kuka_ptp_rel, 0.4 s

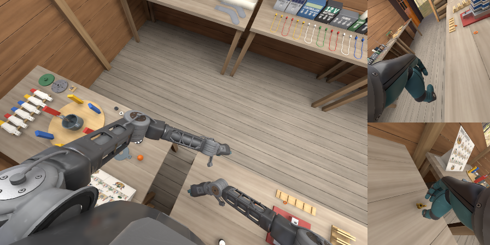R joints 29 40 -102 93 76 -35 -84, 131 -104 63, 0 1 -100, -63 78 0, 31, tips 15 24 124, 24 70 125, 7 70 125, -10 40 66. L joints 45 9 -98 76 28 -35 32, 392 -138 157, 0 0 -100, -50 86 0, 18, tips 17 -24 107, 17 -70 108, 6 -43 74, -10 -40 66. Torso joints 739. Base. Camera 208 24 995, 30 15 -94, 44 -90 0

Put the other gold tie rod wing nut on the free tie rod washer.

R: PTP_REL {A1 -0.30, A2 -0.52, A3 -0.11, A4 -0.30, A5 -0.78, A6 0.22, A7 0.41}
L: PTP_REL {A1 0.01, A2 0.05, A3 0.00, A4 0.05, A5 0.00, A6 -0.01, A7 -0.01}
L: GRIP(17.9)
